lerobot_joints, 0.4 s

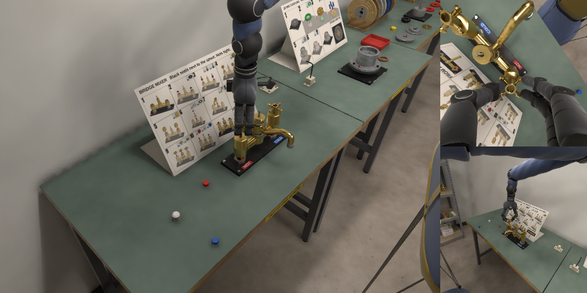R joints 97 45 -117 118 -68 -6 43, 636 -237 172, 0 1 -100, -48 88 1, 29, tips 0 -26 176, 15 26 178, -15 25 178. Torso joints 900. Camera 312 507 844, 34 -64 -69, -88 -47 0
{"j1.pos": 97.3, "j2.pos": 44.7, "j3.pos": -116.7, "j4.pos": 118.4, "j5.pos": -68.1, "j6.pos": -5.7, "j7.pos": 42.8, "grip.pos": 19, "thumb_x.pos": 0.0, "thumb_y.pos": -25.8, "thumb_z.pos": 176.0, "index_x.pos": 15.2, "index_y.pos": 25.7, "index_z.pos": 177.8, "middle_x.pos": -15.2, "middle_y.pos": 25.3, "middle_z.pos": 177.8, "t1.pos": 899.8}

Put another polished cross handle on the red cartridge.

{"j1.pos": 97.2, "j2.pos": 44.6, "j3.pos": -116.7, "j4.pos": 118.4, "j5.pos": -68.0, "j6.pos": -5.7, "j7.pos": 42.3, "grip.pos": 9, "thumb_x.pos": 0.0, "thumb_y.pos": -13.7, "thumb_z.pos": 172.0, "index_x.pos": 15.2, "index_y.pos": 15.7, "index_z.pos": 174.9, "middle_x.pos": -15.2, "middle_y.pos": 15.2, "middle_z.pos": 174.6, "t1.pos": 899.8}
